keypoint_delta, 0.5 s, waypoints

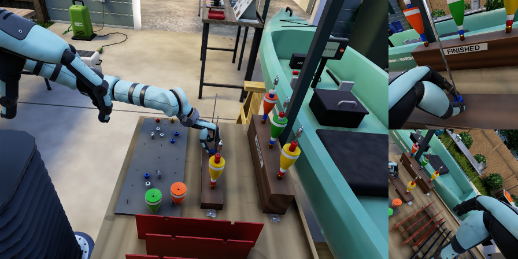R -141 170 230, 0 100 0, 99 0 14, 81, tips 13 -10 103, 18 89 104, 3 90 105. L 99 559 590, 23 86 -44, -88 0 -47, 5, tips 13 -26 104, 13 -52 105, 6 -37 56. Base. Camera 616, 5 63 77, 100 -7 0

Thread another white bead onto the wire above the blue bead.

R500500500 L495496507484499492516499509t500512500i500487500m500499503 B500500500
